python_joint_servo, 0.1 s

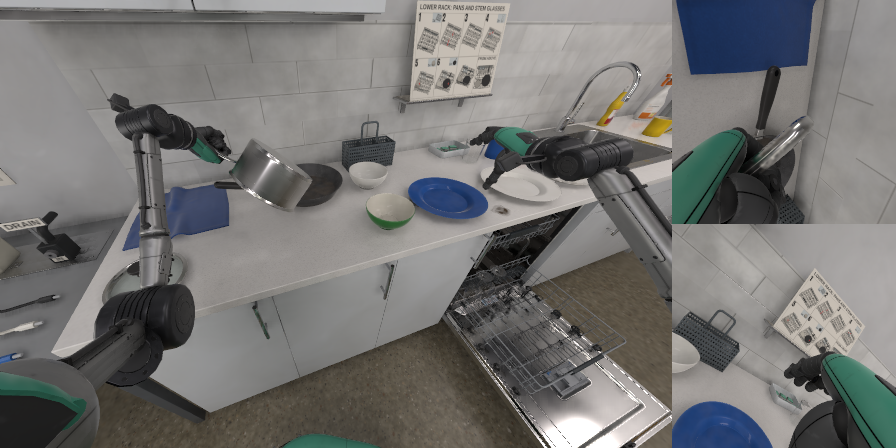R joints 46 42 -22 94 41 -47 11, 673 -257 1143, 58 11 -81, 79 19 59, 96, tips 15 -12 123, 22 106 124, 3 106 126, -13 106 122, -28 104 102. L joints 45 18 15 90 22 -79 141, 673 403 1183, 96 -27 4, -13 -32 94, 0, tips 16 -64 102, 21 -42 63, 6 -40 64, -10 -38 59, -21 -37 54. Torso joints 322. Base. Head 9 37. Camera 109 16 1388, 75 12 -65, 15 -99 -1
right.servo_j([0.797, 0.726, -0.391, 1.647, 0.708, -0.817, 0.192])
right.gripper.move(0.096)
right.move_thumb(0.015, -0.012, 0.123)
right.move_index(0.022, 0.106, 0.124)
right.move_middle(0.003, 0.106, 0.126)
right.move_ring(-0.013, 0.106, 0.122)
right.move_little(-0.028, 0.104, 0.102)
left.servo_j([0.785, 0.310, 0.259, 1.573, 0.390, -1.385, 2.457])
left.gripper.move(0.000)
left.move_thumb(0.016, -0.064, 0.102)
left.move_index(0.021, -0.042, 0.063)
left.move_middle(0.006, -0.040, 0.064)
left.move_ring(-0.010, -0.038, 0.059)
left.move_little(-0.021, -0.037, 0.054)
torso.move(0.322)
base.move(0.000, 0.000, 0.000)
head.move(0.151, 0.653)

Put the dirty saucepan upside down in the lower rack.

right.servo_j([0.795, 0.729, -0.389, 1.645, 0.715, -0.813, 0.188])
right.move_index(0.021, 0.106, 0.125)
left.servo_j([0.798, 0.307, 0.259, 1.567, 0.392, -1.407, 2.476])
left.move_thumb(0.018, -0.076, 0.092)
left.move_index(0.020, -0.041, 0.061)
left.move_middle(0.006, -0.038, 0.062)
left.move_ring(-0.010, -0.038, 0.058)
base.move(0.024, -0.026, -0.076)
head.move(0.152, 0.653)
